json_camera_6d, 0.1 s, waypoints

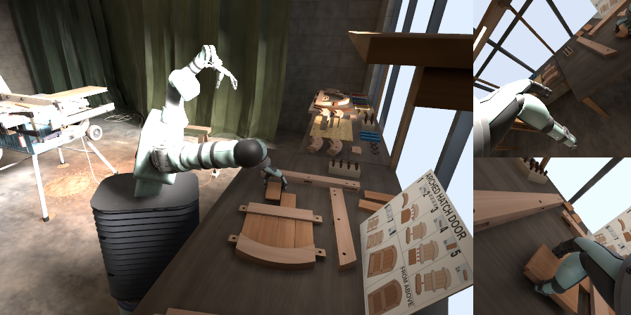R 162 129 1166, -2 90 43, 97 11 -19, 53, tips 12 6 105, 18 72 105, 4 73 105. L -59 -389 1503, -2 90 43, -99 -7 11, 81, tips 13 10 103, 18 -89 104, 3 -90 105. Base. Camera 641, 1 -90 -43
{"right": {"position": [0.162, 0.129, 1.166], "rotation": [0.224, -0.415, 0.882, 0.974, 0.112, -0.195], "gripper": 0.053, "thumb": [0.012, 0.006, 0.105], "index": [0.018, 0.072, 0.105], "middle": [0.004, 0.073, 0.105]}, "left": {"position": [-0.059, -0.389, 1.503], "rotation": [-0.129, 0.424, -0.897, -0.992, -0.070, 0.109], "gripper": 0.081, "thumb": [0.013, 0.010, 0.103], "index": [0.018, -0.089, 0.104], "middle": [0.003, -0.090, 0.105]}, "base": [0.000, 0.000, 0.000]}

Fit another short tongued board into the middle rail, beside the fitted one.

{"right": {"position": [0.164, 0.139, 1.170], "rotation": [0.223, -0.416, 0.882, 0.975, 0.111, -0.194], "gripper": 0.039, "thumb": [0.015, 0.037, 0.099], "index": [0.017, 0.051, 0.102], "middle": [0.004, 0.061, 0.103]}, "left": {"position": [-0.059, -0.389, 1.504], "rotation": [-0.129, 0.423, -0.897, -0.992, -0.070, 0.109], "gripper": 0.081, "thumb": [0.013, 0.010, 0.103], "index": [0.018, -0.089, 0.104], "middle": [0.003, -0.090, 0.105]}, "base": [0.000, 0.000, 0.000]}
